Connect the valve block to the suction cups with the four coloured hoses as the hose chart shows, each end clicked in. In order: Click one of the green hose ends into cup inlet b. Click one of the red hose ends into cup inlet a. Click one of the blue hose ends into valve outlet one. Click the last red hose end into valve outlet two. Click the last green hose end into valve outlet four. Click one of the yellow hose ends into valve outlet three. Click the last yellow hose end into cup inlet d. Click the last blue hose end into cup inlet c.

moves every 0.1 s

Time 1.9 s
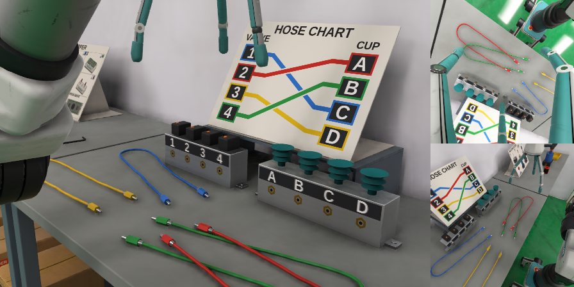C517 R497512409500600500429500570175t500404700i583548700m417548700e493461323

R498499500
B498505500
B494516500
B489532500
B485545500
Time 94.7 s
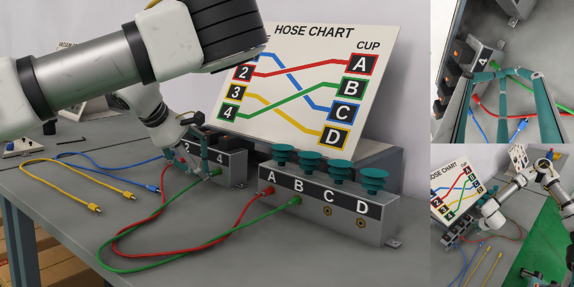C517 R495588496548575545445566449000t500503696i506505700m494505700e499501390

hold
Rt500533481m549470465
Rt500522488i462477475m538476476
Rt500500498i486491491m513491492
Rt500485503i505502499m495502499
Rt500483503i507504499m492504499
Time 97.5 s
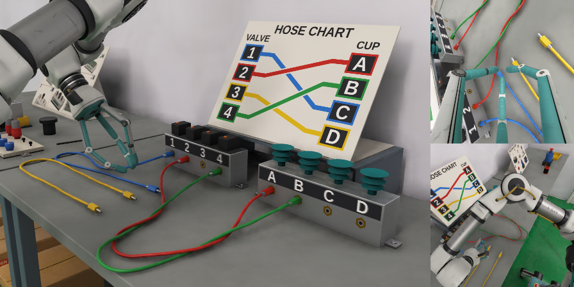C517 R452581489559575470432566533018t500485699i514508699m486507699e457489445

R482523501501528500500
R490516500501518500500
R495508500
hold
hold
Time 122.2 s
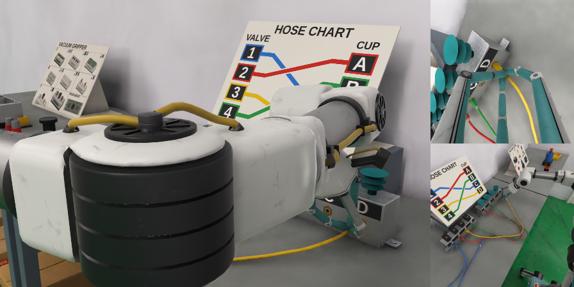C517 R560588430543578545446562443000t500502695i505505701m494504700e489526318

hold
R504498505
R501498503
R497499499
R494499496
R493499495
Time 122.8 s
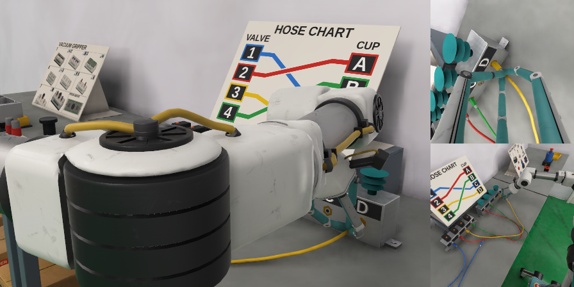C517 R559588429543578545447563443000t500501695i505504701m494503700e488527317

R493499495
hold
hold
Ri449471463
hold
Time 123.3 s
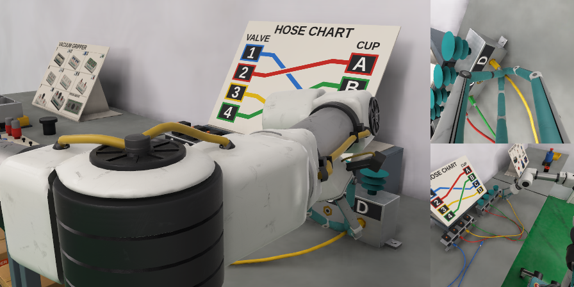C517 R558588428544577546447564444000t500500695i505502701m494501700e487529315

hold
Rt500526486i453474468m546476469
Rt500511495i473485484m527487485
Rt500492502i498500496m503501497
Rt500486504i508506499m493507500
Rt500484505i508507499m493509500
Rt500488504i508507501m493509501
Rt500497501i503502500m497503500
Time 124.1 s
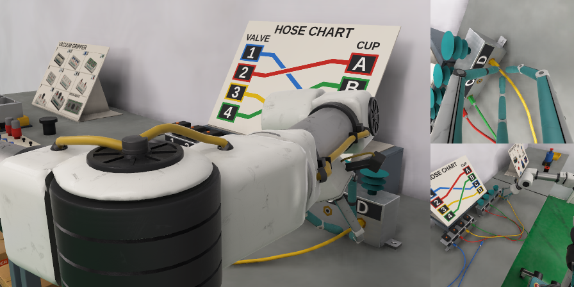C517 R558588428544577546447563444020t500483700i514508699m486509700e486529315

Rt500501500m500499500
Rt500502499i499499500
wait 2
R491489502500504500500
R483479505500509500500
R470471514500516500500
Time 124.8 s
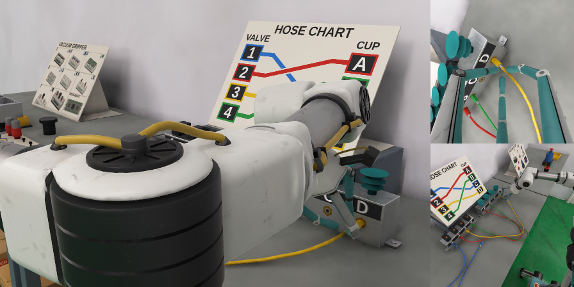C517 R555585429546577544444563446019t500484699i514508699m486508700e487529315

R458470523500520499500
R447473533500523499500
R440477539500525499500e525458552
R437481544500525499500e527448567
R435485546500525499500e525444582
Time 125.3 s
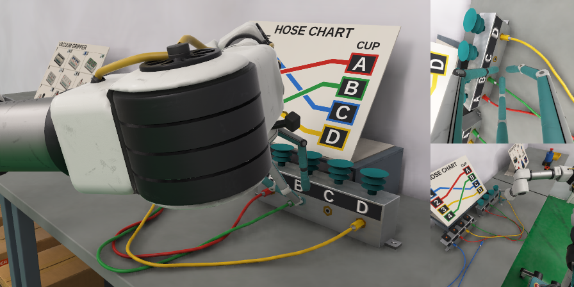C517 R536576441557577528431564466019t500484699i514508699m486508700e494516329

R435489547500525499500e520445596
R435492548500525499500e514452604
R435495549501525500500e505460611
R434497549501525500500e497470613
R434500549501525500500e487477614
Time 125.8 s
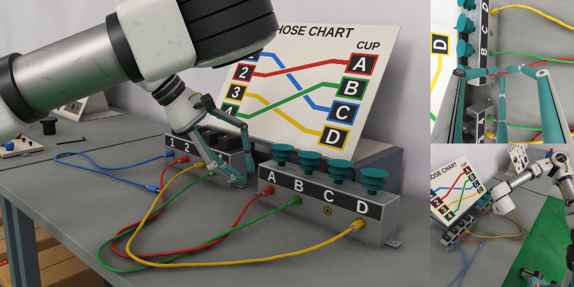C517 R514574457564576510425564488019t500484699i514508699m486508700e499497370

R435501550500525499500
R435503550500525499500
R435505550500525500500e461492602
R436508549500525500500e451488594
R437510549500524500500e444491588
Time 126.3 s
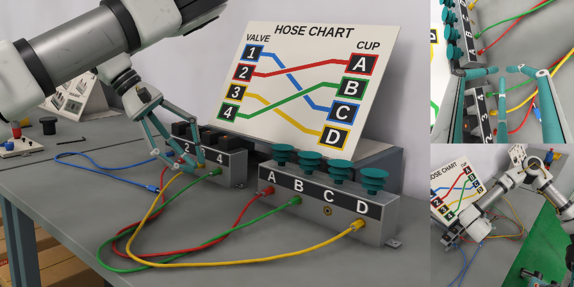C517 R487576477563576485426565516019t500484699i514508699m486508700e487491413

R438513549500524499500e439498583
R440516548501524499500e439508576
R445519544501524499500e444519566
R451520539501524499500
R461521530501521500500
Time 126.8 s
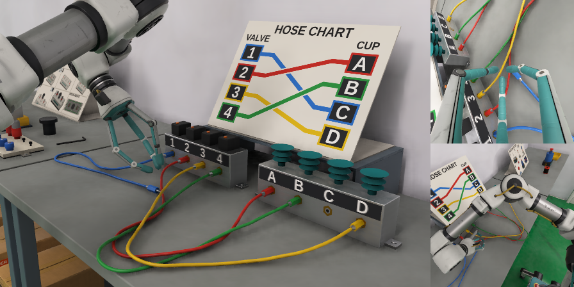C517 R465583493556575465436566539019t500484699i514508699m486508700e464494443

R472519523501517500500
R482513514501511500500
R490507506500506500500
hold
R498500500
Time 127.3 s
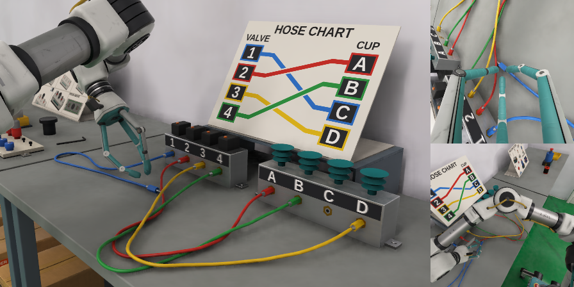C517 R459587497551575458442566547019t500484699i514508699m486508700e457502451

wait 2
R500504500
R500510500
R501517500
R500520500
R499517500
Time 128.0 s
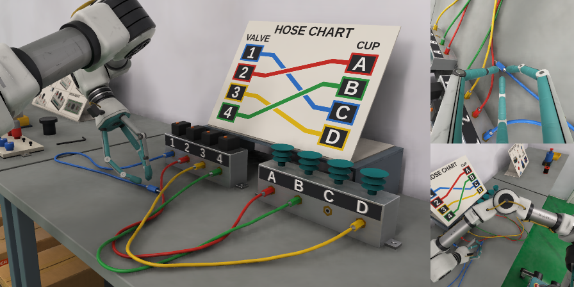C517 R459592497551575458441566547019t500484699i514508699m486508700e457504452

R499513499
R499507500
hold
hold
hold
Rt500504500i497499500m504499500
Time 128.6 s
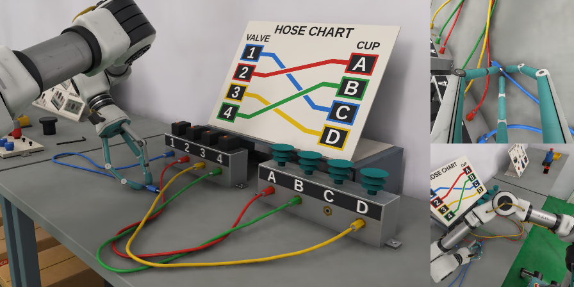C517 R459595497551575458441566547018t500484699i514507699m487507699e457506453

R499501499t500505500i496499500m505498500
R499502499i496499500
R499502499t500505500i496499500m504498500
Rt500505500i496499500m504498500
Rt500499500m504498500
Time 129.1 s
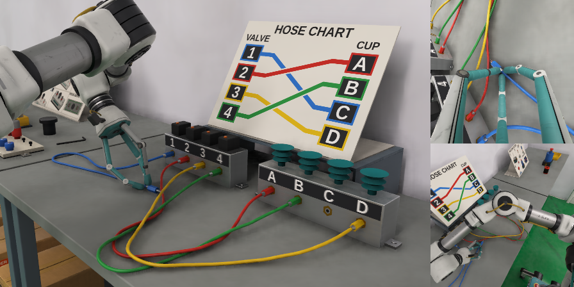C517 R459596497551575458441566547008t500489700i509505699m492504700e457507453

Rt500500499i496498500m505498500
Ri495498500m506497499
Rt500501500
Rt500501500i494499499m507498499
Rt500499500i493499499
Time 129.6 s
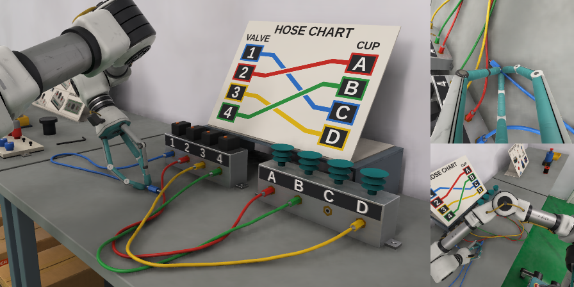C517 R459596497551575458441566547005t500489700i509502700m493501700e457507453

Rt500501500i497501499m504501499
Rt500510497i484495494m516494493
Rt500524490i468486483m532485482
R499499500t500535482i453477470m547476469
R498496500t500536481i450475466m550474465
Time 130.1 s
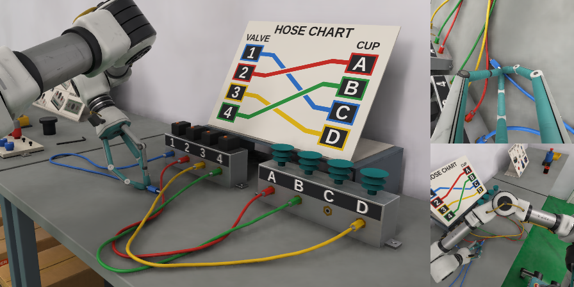C517 R459596497551575458441566547000t500494698i508501700m494500700e457507453

R497494501
R496493502
R495495503t500532483
R494497504
R494498504
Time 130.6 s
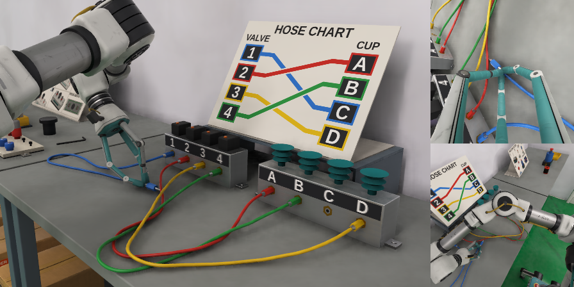C517 R458595498551575458441566547000t500496696i507501700m495501700e456506453

R494494503
R496489502
R497481501
R498475501
R498473500
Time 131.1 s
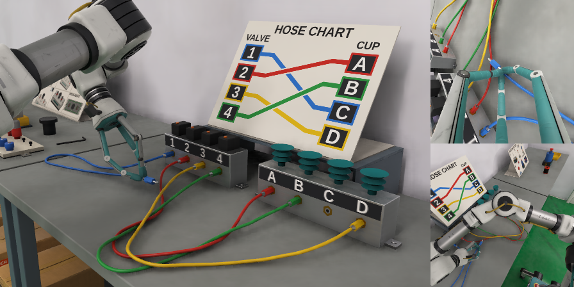C517 R457590499551575459441566547000t500496696i507501700m495501700e455504453

R499476500
R499483500
hold
hold
hold
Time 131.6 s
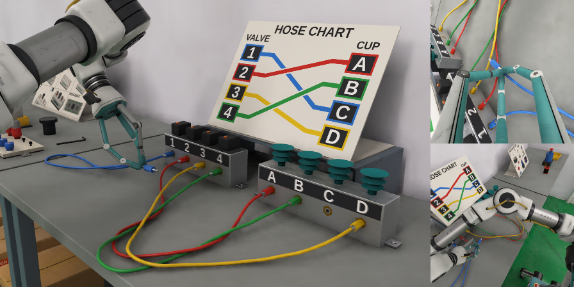C517 R457584499551575458441566547000t500496696i507501700m495501700e455501452

hold
R512482488500499500500e510483486
R527466475500497500500
R547454458501493500500e533448450
R561455444501490500500
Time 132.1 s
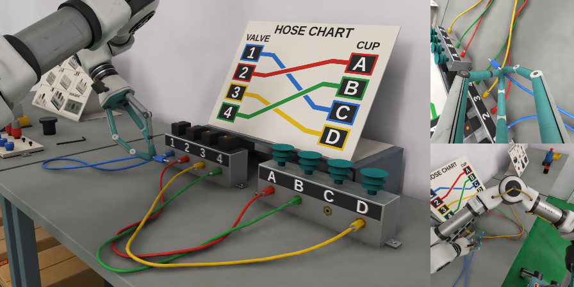C517 R466575492553576461439566545000t500496696i507501700m495501700e460493445

R571464434500486500500
R576475429500482501500
R576488428500478501500
R574497430500475501500
R569505434500471501500
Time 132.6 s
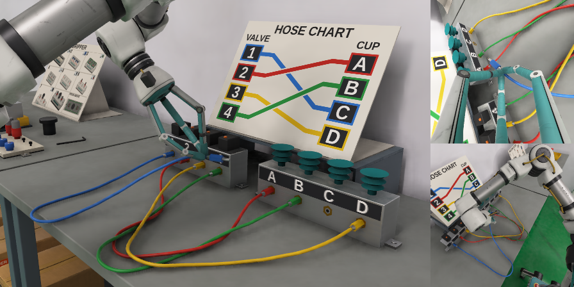C517 R497568466560577478429564528000t500497696i507501700m494500700e481479409

R565511439500468501500
R560516444500466501500e539532384
R556519449500465501500e535553379
R551521454500465500500e525565380
R548523459500465500500e513575383
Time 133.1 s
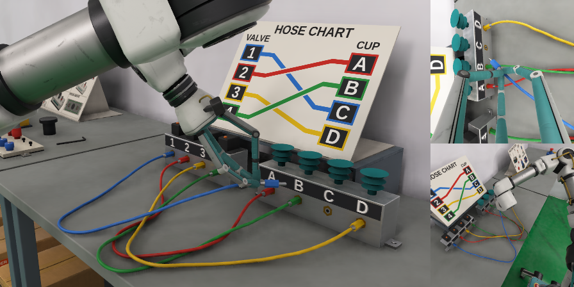C517 R521575447562578507422563493000t500497695i506501700m494500700e496491364

R544523464500465500500e499575391
R540523468500464500500e488576402
R536523473500464500500e480570414
R532522477500464500500
R527518482500464500500
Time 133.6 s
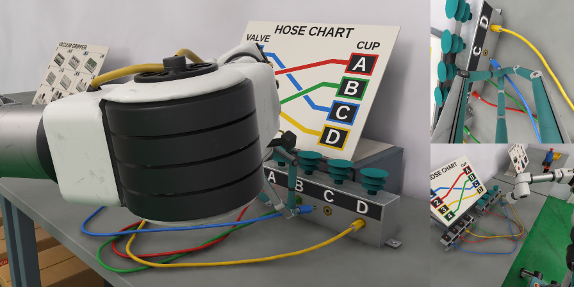C517 R534584438552579532431561460000t500497695i506502700m494500700e493518327

R521514486500465500500
R515509490500469500500
R510505494500474500500
R505502497500482499500
R502500499
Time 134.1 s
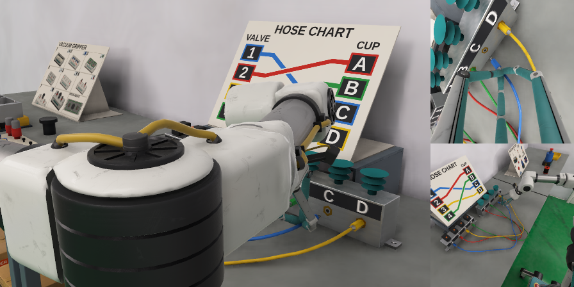C517 R539589435535580549452560437000t500498695i506502699m494500700e487528315

hold
hold
hold
hold
R502498503502502499500
R506498506503503498500
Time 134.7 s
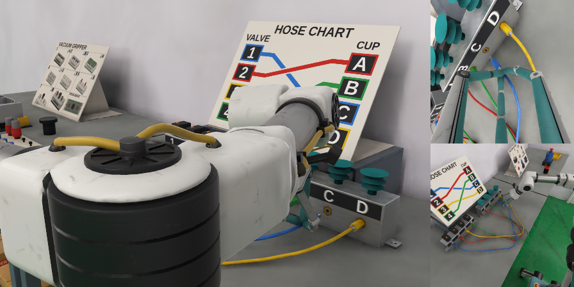C517 R540589436534579551454561435000t500498695i506502699m494500700e486529314

R507498508503504498500
R506498507502504498500
R503498505501503498500
hold
hold
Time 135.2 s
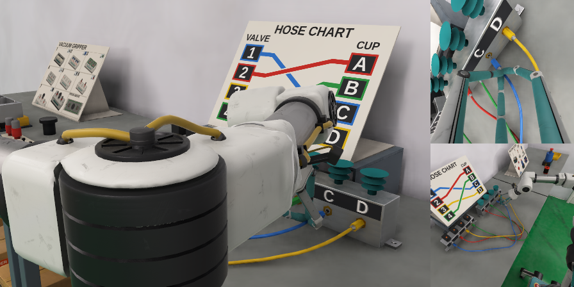C517 R543588438538577551453564439000t500498695i506502699m494500700e487528316

hold
hold
R500498502
R502498504
R503499505501500499500
R504500505501499498500
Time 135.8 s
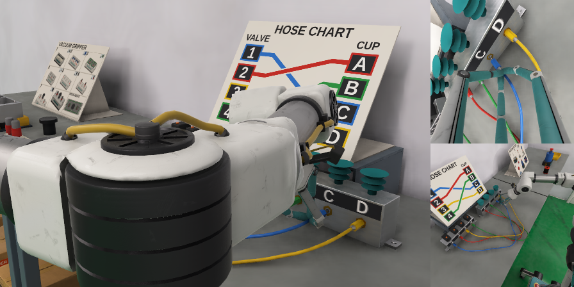C517 R544588439539577551453564439000t500498695i506502699m494500700e488527317

R505499505
R506498506
R507498508
R508497509
R508497509
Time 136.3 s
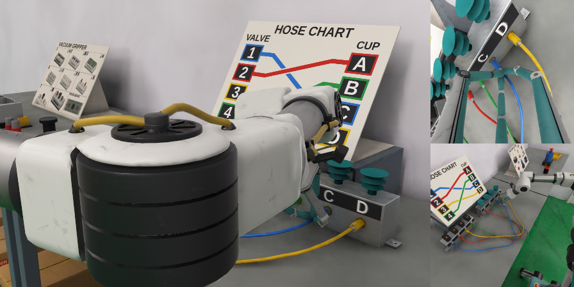C517 R546589441539576552454565439000t500499695i505503699m494500700e489526319

R508497509
R508496509
R509496510
R509496510t500528485
R509496510
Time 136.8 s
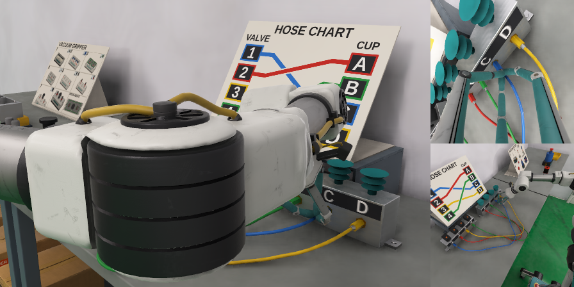C517 R548588443539576552454565439000t500501694i505505699m493502700e491525321

hold
R507497508
hold
hold
hold
R504498505
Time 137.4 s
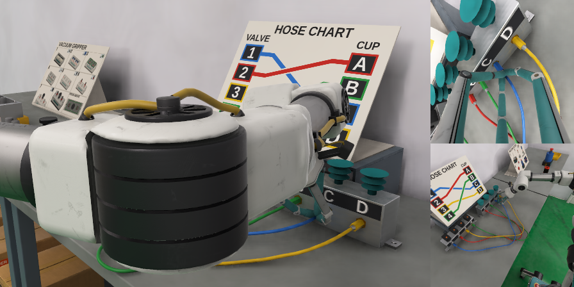C517 R548588443539577551454564439000t500502694i504506699m493503700e492525322

R501498503
R498499499
R495499496
R494499495
R493499496
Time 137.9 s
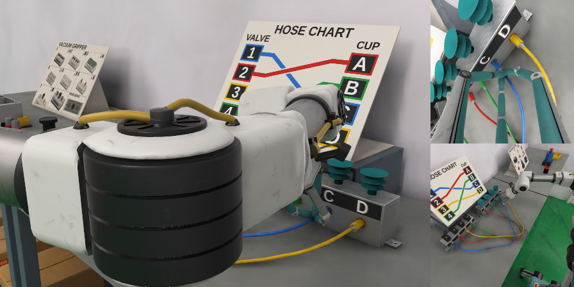C517 R547588442539576552454565439000t500501694i505504700m493502700e490526320

R495499497
R496499498501500500500
hold
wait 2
Rt500524488i457474470m547476469
Rt500509496i476485485m528487485
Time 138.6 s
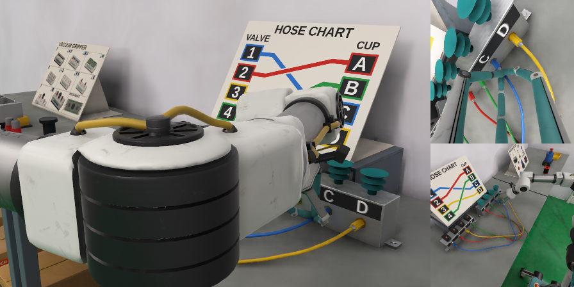C517 R546588441539575553454566440000t500500695i505504700m493501700e489527319

Rt500491503i500499497m503501497
Rt500485505i508504500m494507500
Rt500484505i509506500m493509499
Rt500487504i509506501m493510500
Rt500498501i503502501
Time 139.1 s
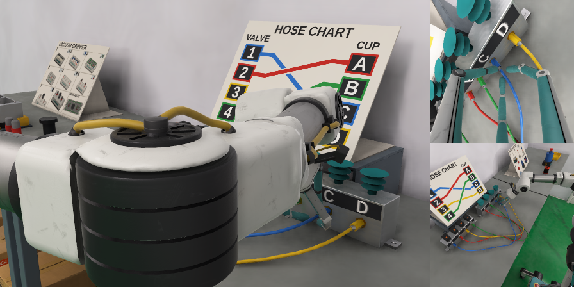C517 R546588441539575553454566440022t500482700i515509699m486509699e489527318

Rm500500501
Rt500503499i498499500
hold
Rm501499500
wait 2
R497490499
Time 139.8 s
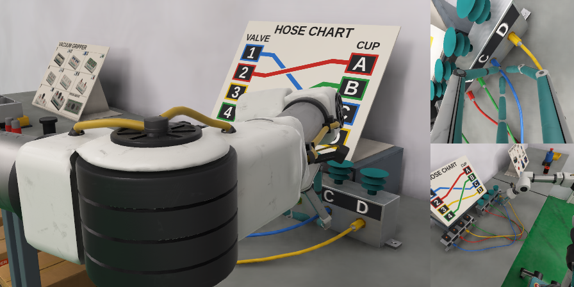C517 R546588441539575553454566440018t500485699i514508700m486508700e489527318

R495479496t500497500i502501500m498501500
R492464492t500491500i507504500m493504500
R488453487t500490500i509505500m491505500
R485447483
R482446478t500497500
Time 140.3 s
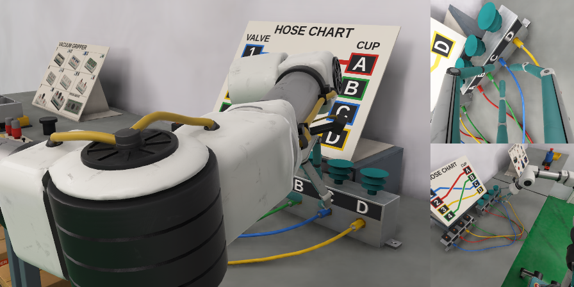C517 R544576438540575553454566440038t500475699i522513700m478513700e487528315

R479446476
R479449474
R481458477
R485469482
R490481489
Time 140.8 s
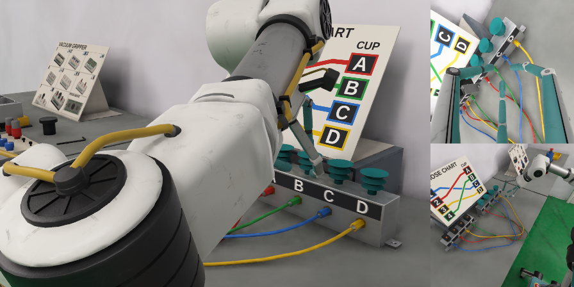C517 R536557428539575553455566440040t500474699i523513700m477513700e482530310

hold
R497495498
hold
hold
hold
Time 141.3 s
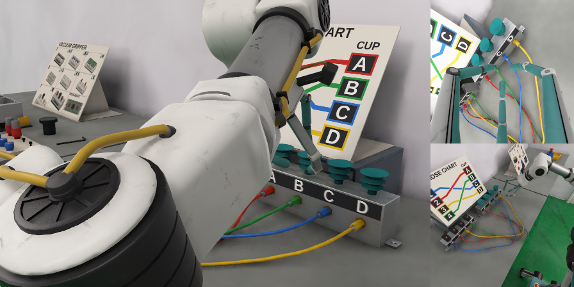C517 R536556427539575553454566440040t500474699i523513700m477513700e482530309

hold
hold
hold
hold
